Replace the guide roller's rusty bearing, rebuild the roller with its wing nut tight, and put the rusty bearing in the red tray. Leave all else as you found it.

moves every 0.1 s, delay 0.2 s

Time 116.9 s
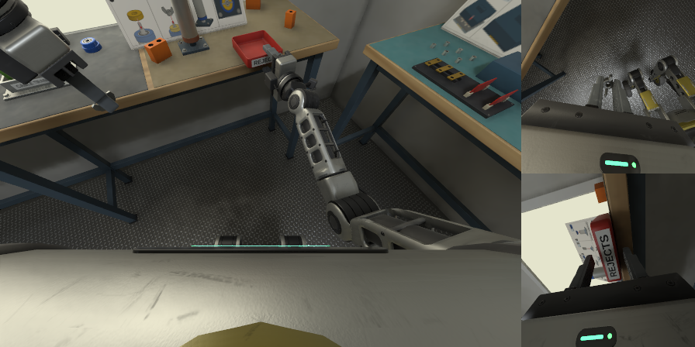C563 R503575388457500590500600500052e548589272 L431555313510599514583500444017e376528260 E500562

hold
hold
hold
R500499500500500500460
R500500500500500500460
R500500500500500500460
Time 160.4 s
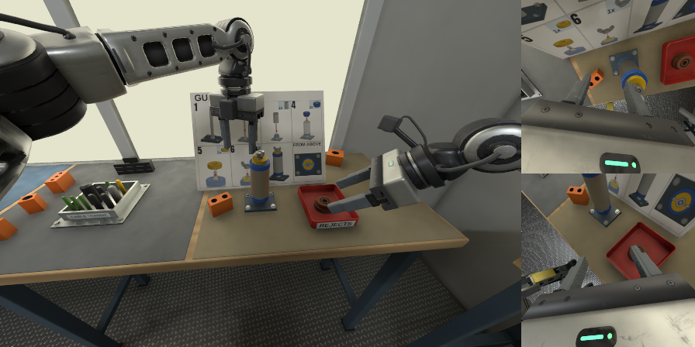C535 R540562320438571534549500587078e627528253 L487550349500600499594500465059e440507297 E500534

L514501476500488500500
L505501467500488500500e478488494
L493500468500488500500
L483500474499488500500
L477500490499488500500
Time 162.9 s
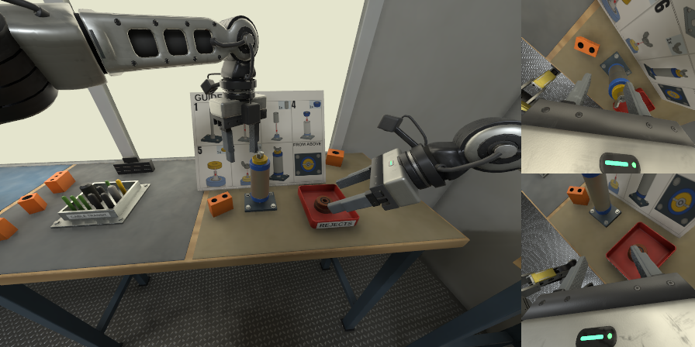C535 R540562320438571534549500587078e627528253 L490550342500600500570500571059e437502294 E500534

L513500477501489500500
L503500501500493500500
L498501527
L498502525
L499501509
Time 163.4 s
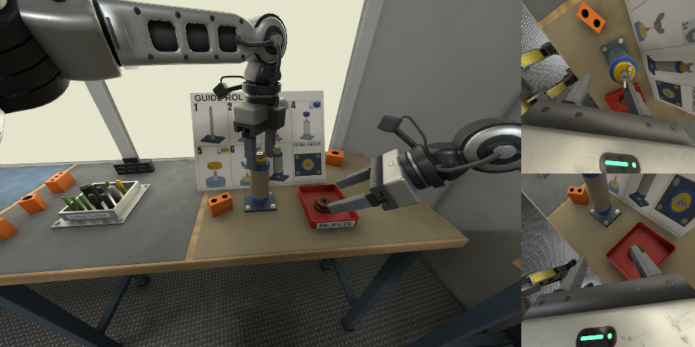C535 R540562320438571534549500587078e627528253 L500550336500600501554500584060e442499294 E500534

hold
L500500500500500500460
L500500500500500500460
L500500500500500500460
L500499500500500500481
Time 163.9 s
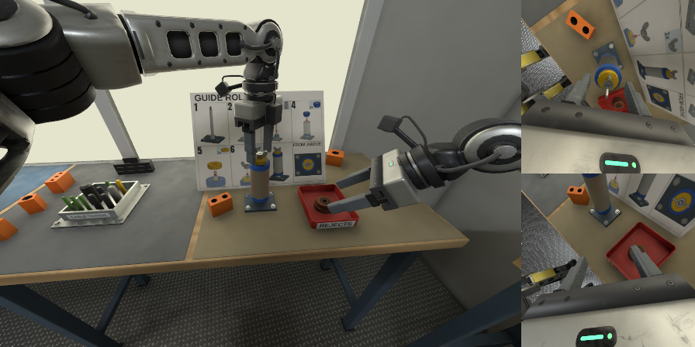C535 R540563319438571534549500587078e627528253 L499551343500600500554500584049e446501295 E500534

L500499500500504500500
L500499500500523499500
L500499500500543499500
L500499500500552500500
L500499500500553500500
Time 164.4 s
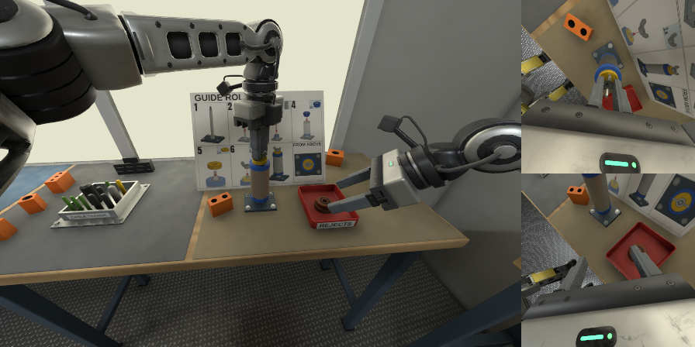C535 R540562319438571534549500587078e627528253 L499551342500600500566500575017e445502295 E500534

L500499500500553500500
L500499500500554500500
L500499500500554500500
L500499500500550500500
L499499500500532500500
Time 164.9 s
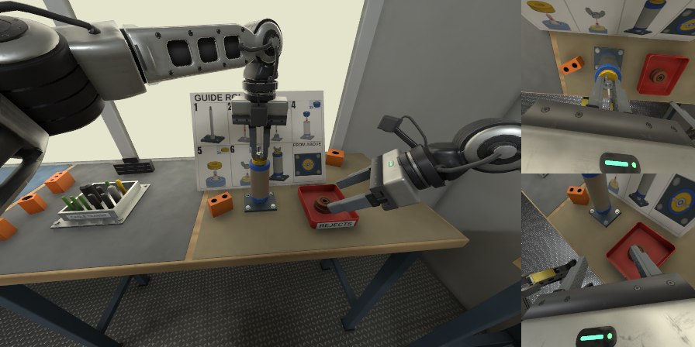C535 R540562319438571534549500587078e627528253 L499551343500600500599500486016e444506297 E500534

hold
L499500500500503501500
hold
hold
L499500500500507500500
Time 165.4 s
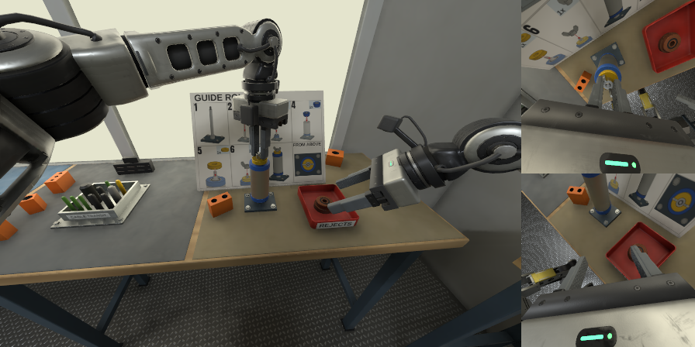C535 R540562319438571534549500587078e627528253 L499551343500600500581500442017e444507298 E500534

L499500500500512500500
L499500500500510501500
hold
hold
L500500500500505500538
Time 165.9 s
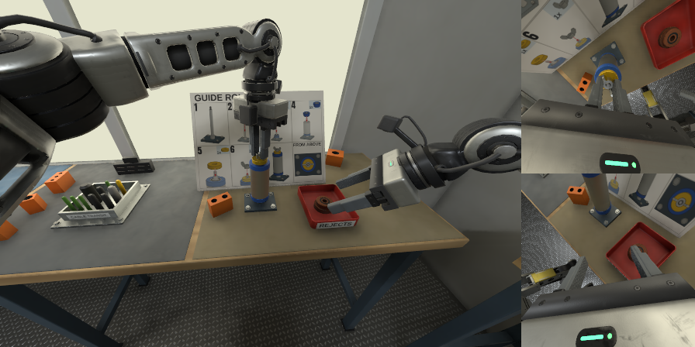C535 R540563319438571534549500587078e627528253 L499551342500600500577500436017e444507298 E500534

hold
hold
L500500500
L500498500
L500488500
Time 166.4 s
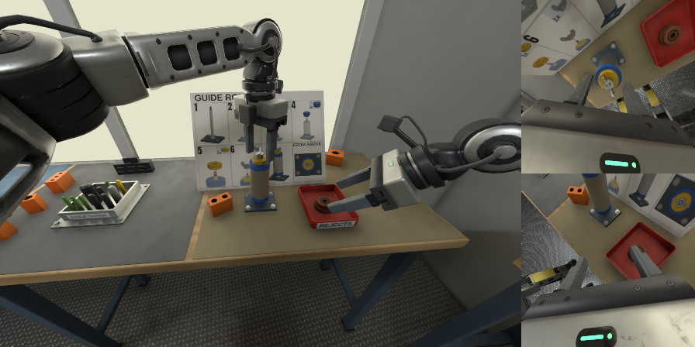C535 R540563319438571534549500587078e627528253 L499551343500600500575500433055e444507298 E500534

L498477499
L490469494
L479466487
L468472481e466482488
L462482478
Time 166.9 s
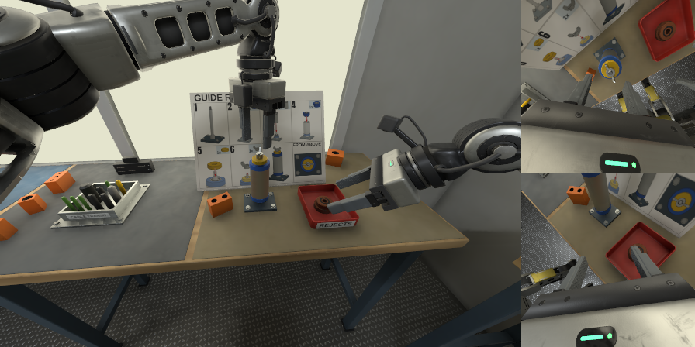C535 R540563319438571534549500587078e627528253 L496540341500600500574500433055e444504296 E500534

L466489481
L476493486
L488497493
hold
L500500500
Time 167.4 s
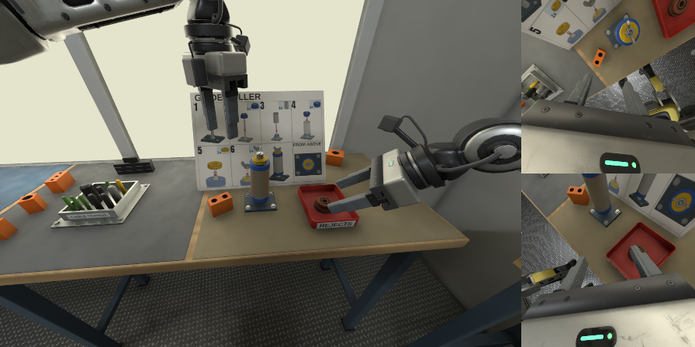C535 R540562319438571534549500587078e627528253 L480532331500600500574500433055e426498290 E500534

hold
hold
hold
hold
hold
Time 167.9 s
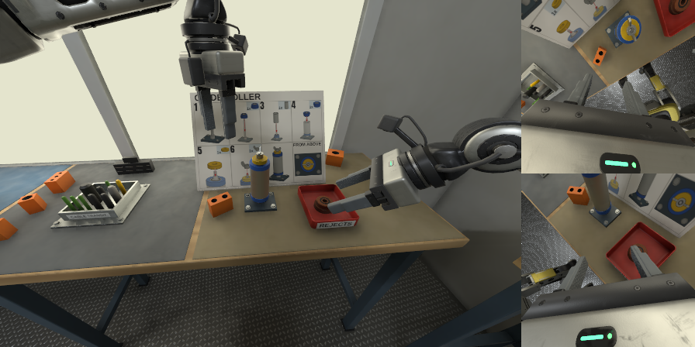C535 R540562319438571534549500587078e627528253 L480532331500600500574500433055e425498289 E500534

hold
hold
hold
hold
hold
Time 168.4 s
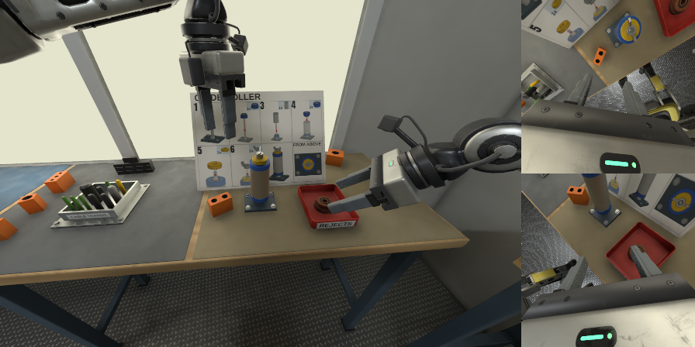C535 R540562319438571534549500587078e627528253 L480532331500600500574500433055e425498290 E500534

done
